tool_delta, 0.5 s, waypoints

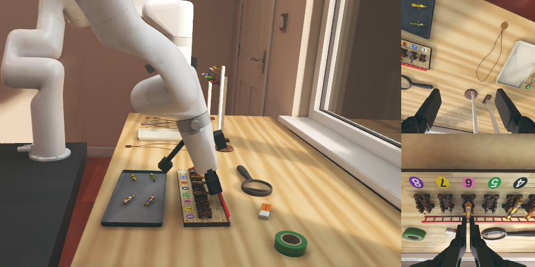R 48 333 751, 34 94 4, -12 0 99, 5. L -64 181 1099, 0 100 0, -42 0 91, 89. Camera 392, 1 27 96, 100 -5 0

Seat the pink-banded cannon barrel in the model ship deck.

R503500506500499500495 L500500500
